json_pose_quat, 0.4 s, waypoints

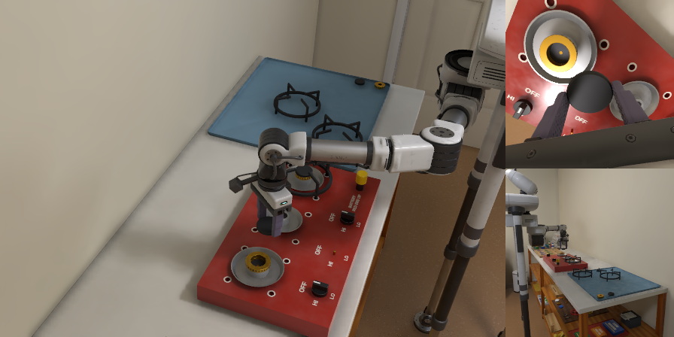R 595 502 161, 0 0 -100, 76 -65 0, 59. Base. Camera 280 1518 1164, 26 -74 -62, -93 -36 4
{"arm": {"position": [0.595, 0.502, 0.161], "rotation": [0.001, 0.908, 0.420, -0.003], "gripper": 0.059}, "base": [0.000, 0.000, 0.000]}

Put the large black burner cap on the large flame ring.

{"arm": {"position": [0.595, 0.563, 0.127], "rotation": [-0.002, 0.908, 0.420, 0.000], "gripper": 0.055}}
